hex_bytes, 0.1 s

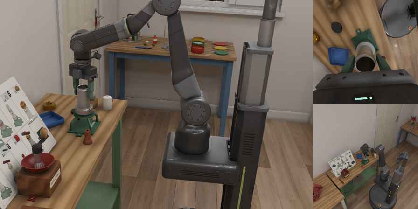R -276 580 1448, 0 100 0, 87 0 -49, 62. Base. Camera 737, 2 39 92, 100 -5 0

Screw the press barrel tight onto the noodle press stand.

800800800801807539708800800800
